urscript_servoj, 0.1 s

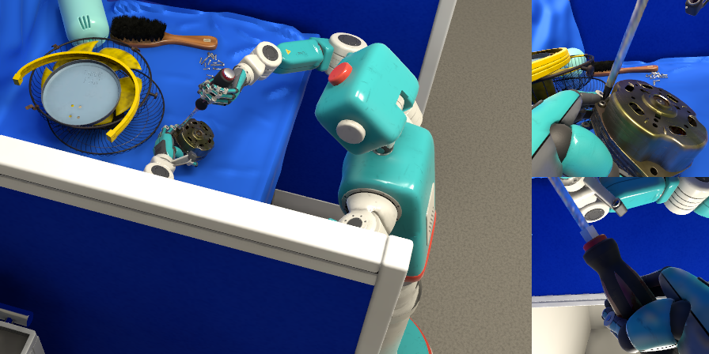R joints 71 54 -48 111 -30 21 -4, 427 -55 213, 75 47 47, -40 88 -25, 0, tips 11 27 79, 14 36 81, 4 30 77, -8 31 78, -18 39 71. L joints 74 5 -32 46 95 -72 -18, 462 -46 43, -40 -66 -63, -70 67 -25, 63, tips 8 16 77, 14 -72 81, 3 -71 82, -9 -72 79, -19 -66 69. Torso joints 164. Camera 67 981 1457, 12 -57 -81, -96 -27 4
servoj([1.2476, 0.9465, -0.8464, 1.9392, -0.5283, 0.3612, -0.0737]) # right
rq_move(255) # right
set_thumb([0.011, 0.027, 0.079]) # right
set_index([0.014, 0.036, 0.081]) # right
set_middle([0.004, 0.030, 0.077]) # right
set_ring([-0.008, 0.031, 0.078]) # right
set_little([-0.018, 0.039, 0.071]) # right
servoj([1.2964, 0.0942, -0.5578, 0.8033, 1.6542, -1.2519, -0.3075]) # left
rq_move(0) # left
set_thumb([0.008, 0.016, 0.077]) # left
set_index([0.014, -0.072, 0.081]) # left
set_middle([0.003, -0.071, 0.082]) # left
set_ring([-0.009, -0.072, 0.079]) # left
set_little([-0.019, -0.066, 0.069]) # left
set_torso([0.164])

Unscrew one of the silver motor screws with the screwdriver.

servoj([1.2501, 0.9466, -0.8476, 1.9374, -0.5283, 0.3624, -0.0718]) # right
rq_move(254) # right
set_thumb([0.013, 0.053, 0.062]) # right
set_index([0.013, 0.022, 0.074]) # right
set_middle([0.004, 0.027, 0.074]) # right
set_ring([-0.008, 0.032, 0.077]) # right
set_little([-0.019, 0.035, 0.070]) # right
servoj([1.2896, 0.0945, -0.5600, 0.8118, 1.6522, -1.2503, -0.3049]) # left
rq_move(5) # left
set_thumb([0.008, 0.014, 0.078]) # left
set_index([0.013, -0.063, 0.083]) # left
set_middle([0.003, -0.067, 0.083]) # left
